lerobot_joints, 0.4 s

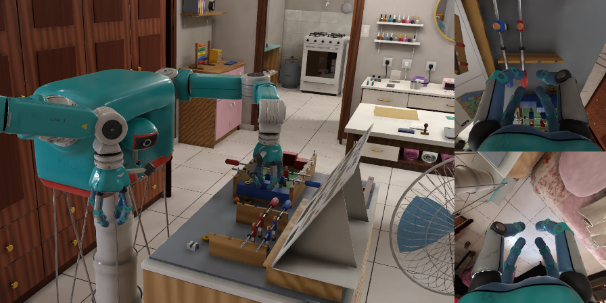R joints 115 107 -112 143 103 -78 142, 270 -367 182, 0 -1 -100, 1 -100 1, 27, tips 0 -20 123, 21 0 123, 0 20 123, -21 0 123. L joints 91 30 -75 80 -86 89 -66, 489 62 147, -1 1 -100, -69 -72 0, 30, tips 0 21 123, 21 0 123, 0 -22 123, -21 0 123. Torso joints 489. Base. Camera 852 -1131 675, -36 87 -33, 92 39 4
{"right_j1.pos": 115.5, "right_j2.pos": 107.0, "right_j3.pos": -111.7, "right_j4.pos": 142.6, "right_j5.pos": 102.7, "right_j6.pos": -78.4, "right_j7.pos": 141.8, "right_grip.pos": 21, "right_thumb_x.pos": 0.0, "right_thumb_y.pos": -20.1, "right_thumb_z.pos": 123.0, "right_index_x.pos": 20.6, "right_index_y.pos": 0.0, "right_index_z.pos": 123.1, "right_middle_x.pos": 0.0, "right_middle_y.pos": 20.4, "right_middle_z.pos": 123.3, "right_ring_x.pos": -20.7, "right_ring_y.pos": 0.0, "right_ring_z.pos": 122.8, "left_j1.pos": 90.5, "left_j2.pos": 30.4, "left_j3.pos": -75.0, "left_j4.pos": 80.3, "left_j5.pos": -86.1, "left_j6.pos": 89.5, "left_j7.pos": -66.2, "left_grip.pos": 24, "left_thumb_x.pos": 0.0, "left_thumb_y.pos": 21.4, "left_thumb_z.pos": 122.8, "left_index_x.pos": 21.0, "left_index_y.pos": 0.0, "left_index_z.pos": 123.1, "left_middle_x.pos": 0.0, "left_middle_y.pos": -21.9, "left_middle_z.pos": 123.1, "left_ring_x.pos": -21.3, "left_ring_y.pos": 0.0, "left_ring_z.pos": 123.2, "t1.pos": 489.2, "forward.pos": 0.0, "left.pos": 0.0, "turn_left.pos": 0.0}

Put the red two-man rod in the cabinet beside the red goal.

{"right_j1.pos": 115.5, "right_j2.pos": 106.8, "right_j3.pos": -111.7, "right_j4.pos": 142.6, "right_j5.pos": 102.8, "right_j6.pos": -78.4, "right_j7.pos": 141.9, "right_grip.pos": 22, "right_thumb_x.pos": 0.0, "right_thumb_y.pos": -20.2, "right_thumb_z.pos": 123.0, "right_index_x.pos": 20.3, "right_index_y.pos": 0.0, "right_index_z.pos": 123.0, "right_middle_x.pos": 0.0, "right_middle_y.pos": 20.9, "right_middle_z.pos": 123.6, "right_ring_x.pos": -20.6, "right_ring_y.pos": 0.0, "right_ring_z.pos": 122.9, "left_j1.pos": 92.7, "left_j2.pos": 16.8, "left_j3.pos": -75.8, "left_j4.pos": 63.7, "left_j5.pos": -87.3, "left_j6.pos": 88.5, "left_j7.pos": -84.2, "left_grip.pos": 24, "left_thumb_x.pos": 0.0, "left_thumb_y.pos": 21.6, "left_thumb_z.pos": 122.9, "left_index_x.pos": 21.4, "left_index_y.pos": 0.0, "left_index_z.pos": 123.2, "left_middle_x.pos": 0.0, "left_middle_y.pos": -22.2, "left_middle_z.pos": 123.2, "left_ring_x.pos": -21.6, "left_ring_y.pos": 0.0, "left_ring_z.pos": 123.3, "t1.pos": 489.2, "forward.pos": 0.1, "left.pos": 0.0, "turn_left.pos": 0.0}
